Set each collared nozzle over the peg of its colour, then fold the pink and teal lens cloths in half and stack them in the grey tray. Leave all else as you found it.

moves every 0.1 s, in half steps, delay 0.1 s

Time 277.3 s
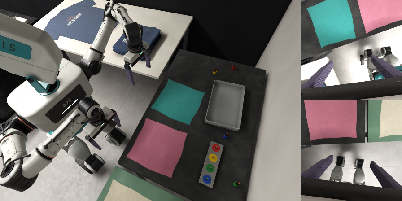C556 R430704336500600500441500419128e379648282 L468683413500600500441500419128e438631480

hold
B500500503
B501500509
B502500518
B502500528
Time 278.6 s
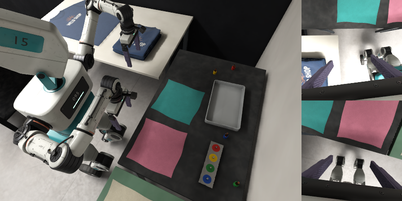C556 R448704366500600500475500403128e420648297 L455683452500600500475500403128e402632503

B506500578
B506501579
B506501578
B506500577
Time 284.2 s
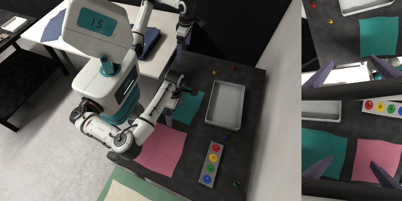C556 R516706357507600498458501409098e464650303 L528683453500600500457500410128e486631513

R569516415493496484460
R570518414493498484460e486510477
R569518415493498484471
R569516415491498483500
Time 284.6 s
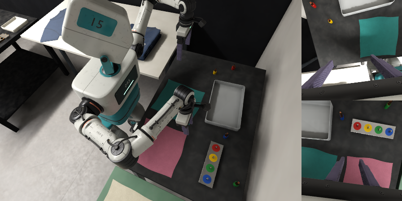C556 R529710341517598494460501408041e460654297 L528683453500600500457500410128e486631513

R571516416491498483500
R571516416493496484500
R569516415493496484500e494514490
R569516415494498483500
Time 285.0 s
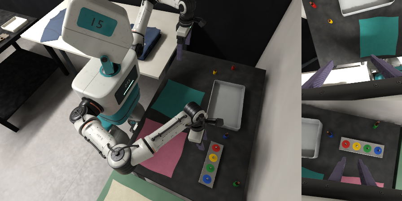C556 R545714322528595489463501407041e459658295 L528683453500600500457500410128e486631513

R571514416494498483500
R571514416493498484500
R571514416493498484500
R570514418494498483500
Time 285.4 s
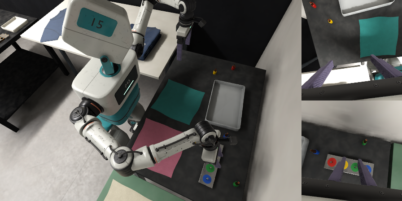C556 R560717302539591486464500407041e461663295 L528683453500600500457500410128e486631513

R561512429493498484500e514516511
R549510445494498487500e512510512
R527504470
hold
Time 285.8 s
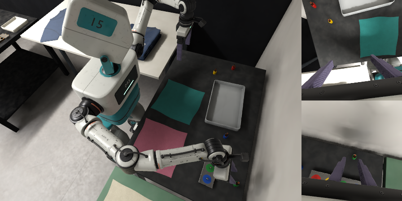C556 R570720290546587483466500406041e464667297 L528683453500600500457500410128e486631513

R503498502
hold
hold
hold
hold
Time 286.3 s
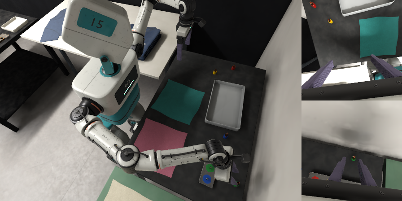C556 R571720290547587483466500406041e464667297 L528683453500600500457500410128e486631513

R514502488496500491500
R529506475495500485500
R525520478497500489500
R517532487498500492500
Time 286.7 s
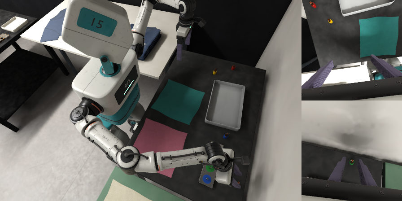C556 R575723286553582481466500406041e464669297 L528683453500600500457500410128e486631513

R509540493
R503546499
R502544501
R500538500
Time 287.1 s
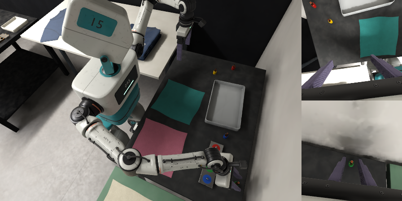C556 R576731286554582480466500406041e464674297 L528683453500600500457500410128e486631513

R500522500
R500508500
hold
hold
R500500500500500500474
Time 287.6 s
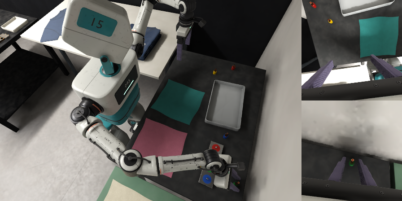C556 R576734286554582480466500406041e464676297 L528683453500600500457500410128e486631513

hold
hold
hold
hold
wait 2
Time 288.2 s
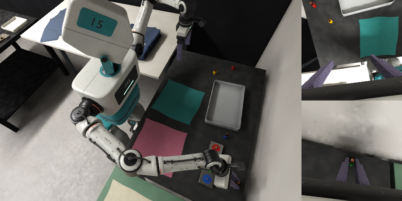C556 R576734286554582480466500406019e464676297 L528683453500600500457500410128e486631513

hold
R491484507500500500494
R476458516e480466479
R459440527e466454468
R440442539
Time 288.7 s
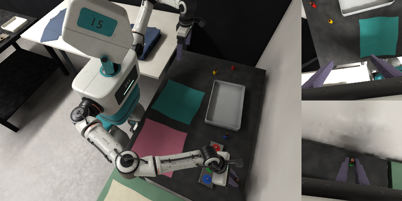C556 R569725290555581480465500406019e460670292 L528683453500600500457500410128e486631513

R426460549
R422482553501498503500
R429502549
R443518538
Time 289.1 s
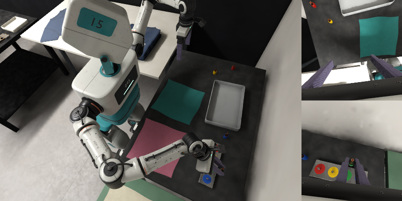C556 R555721300555581480466500406019e449666284 L528683453500600500457500410128e486631513

R465518523
R485510510
hold
hold
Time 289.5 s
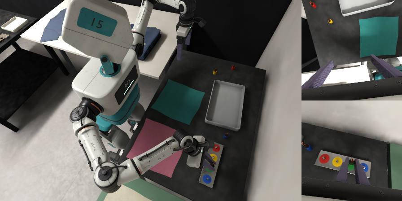C556 R550724303554582481466500406019e446667282 L528683453500600500457500410128e486631513

hold
R502502501
R502506501
R502510501
R500512500e502498501
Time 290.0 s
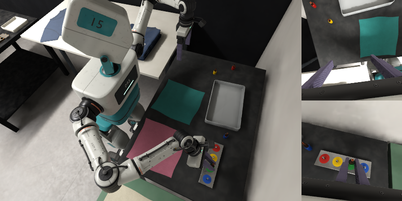C556 R550725303554582481466500406019e447667282 L528683453500600500457500410128e486631513

R500512500
R499510502
R499512502
R500510500
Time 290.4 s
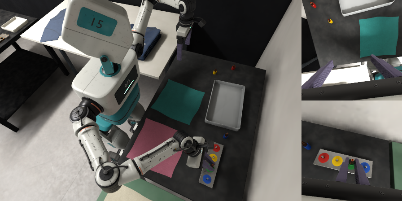C556 R550728304554582481466500406019e447668282 L528683453500600500457500410128e486631513

R501510498
R500510500
R500510500
R500512500
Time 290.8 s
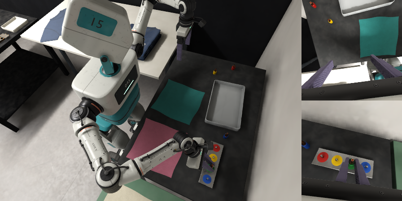C556 R550730304554582481466500406019e447669282 L528683453500600500457500410128e486631513

R500510500
hold
hold
R500502500500500500521
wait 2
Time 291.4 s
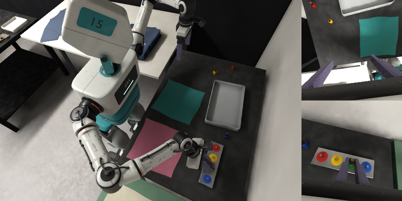C556 R550731303555582481466500406019e447669282 L528683453500600500457500410128e486631513

hold
hold
hold
R500480500
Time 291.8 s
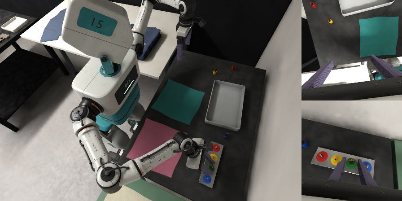C556 R550731304554582481466500406040e447669282 L528683453500600500457500410128e486631513

R500448500
R507424511501498503500
R520418533501496503500e525458524
R533436562501490503500e540460538
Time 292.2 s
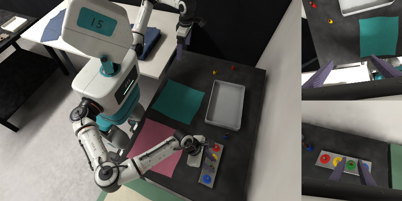C556 R552719305554582482467500405040e449663285 L528683453500600500457500410128e486631513

R544470582501486505500
R550494592500484507500
R554500597501482505500
R554504597501482505500
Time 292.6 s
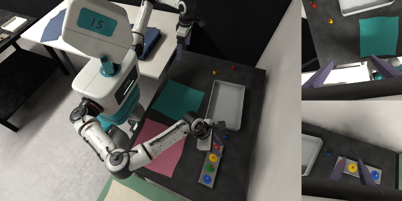C556 R562712324552585488478500402040e463661298 L528683453500600500457500410128e486631513

R552510596501480505500e555506572
R542522578501484503500e545510562
R527540549500492500500e527520537
R514540523e513518517
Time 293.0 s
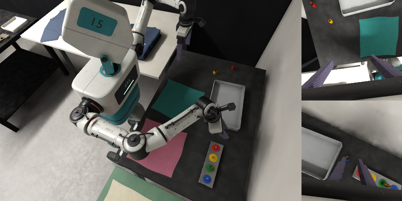C556 R572716343549587495490500400040e473663311 L528683453500600500457500410128e486631513

R505518508
R500502500500500500500
hold
hold
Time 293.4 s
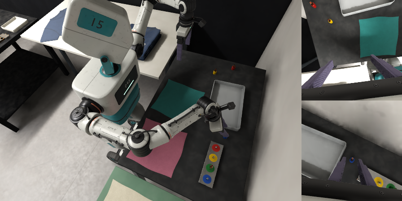C556 R573720345549587495491500400040e474664312 L528683453500600500457500410128e486632513

R512520495
R523540493501500498500
R521548496
R514544497
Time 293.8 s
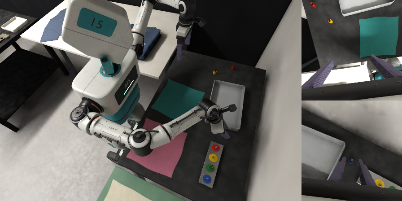C556 R576727344550587496491500400040e475669314 L528683453500600500457500410128e486632513

R508540498
R503538499
R500522500
hold
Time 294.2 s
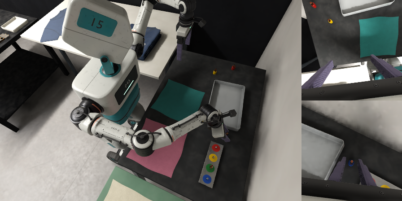C556 R577735343550587496491500400040e476673314 L528683453500600500457500410128e486632513

hold
R500500500500500500475
hold
hold
hold
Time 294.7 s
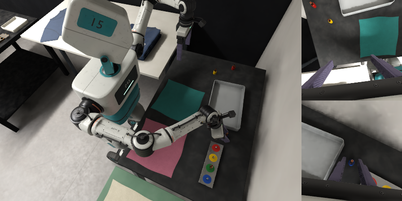C556 R577735343550587496491500400022e476673314 L528683453500600500457500410128e486632513

hold
hold
R500494500
R500468500500500500494
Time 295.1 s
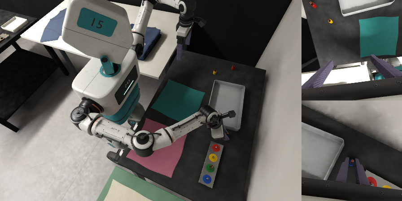C556 R577734343550587496491500400019e476673314 L528683453500600500457500410128e486632513

R500438500
R496416495e494456499
R490410485e491448495
R475428460500502500500
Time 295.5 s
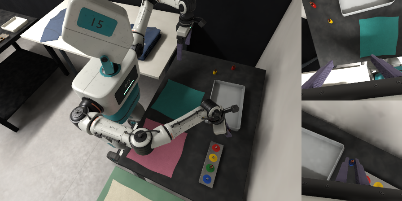C556 R576717342550586495491500400019e474664314 L528684453500600500457500409128e486631513

R460454434500506500500
R450478419502508501500
R448494415502508501500
R447500413499508502500e446498435
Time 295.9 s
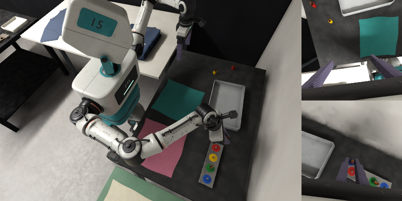C556 R565711323550586493485501401019e464662299 L528683453500600500457500410128e486632513

R447502413499508502500e444496441
R446500414500508500500e442500445
R446502414499510502500e441504451
R446506414501510503500e444508457
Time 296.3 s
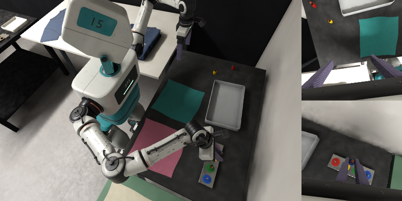C556 R554711306550586489479500402019e451662286 L528683453500600500457500410128e486631513

R450514419501508503500e444510462
R462530438500506500500e453514470
R476544462
R490552482
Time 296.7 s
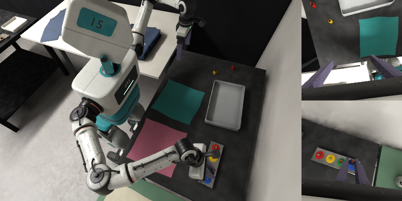C556 R545717292549586488475500403019e441665279 L528683453500600500457500410128e486631513

R497550493
R498530499
hold
hold
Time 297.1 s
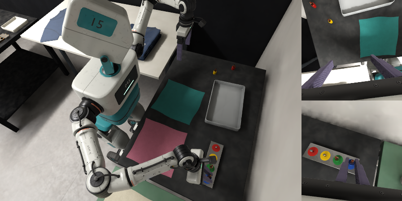C556 R545724291549587487475500403019e440668278 L528683453500600500457500410128e486631513

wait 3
R500502500
R499506502
R499510502
R500512500
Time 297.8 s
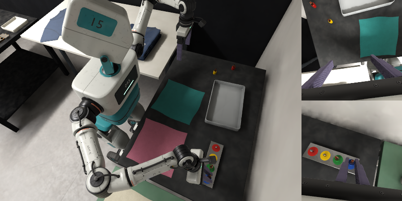C556 R545725291549586487475500403019e440669278 L528683453500600500457500410128e486631513

R500512500
R500510500
R498510499
R498510499
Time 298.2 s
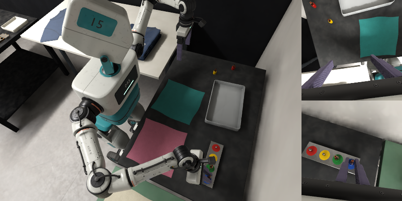C556 R545728291549587487475500403019e440670278 L528683453500600500457500410128e486631513

R500510500
R500510500
R500510500
R500512500
